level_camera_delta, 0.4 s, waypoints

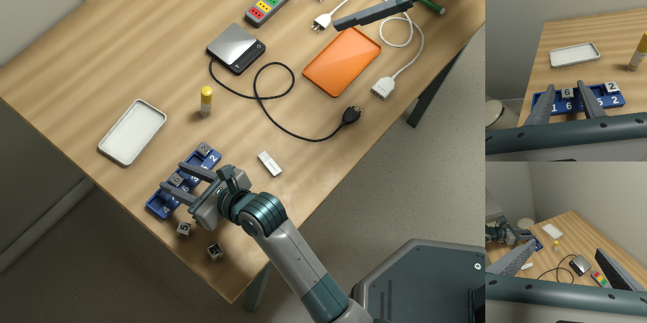R 237 1035 830, -83 56 -5, -7 -3 100, 128. L -54 1370 599, -65 55 52, 62 -1 78, 48. Camera 1409, 6 90 42, 100 -6 0

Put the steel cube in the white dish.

R500500500500500500500 L501504500500500500460
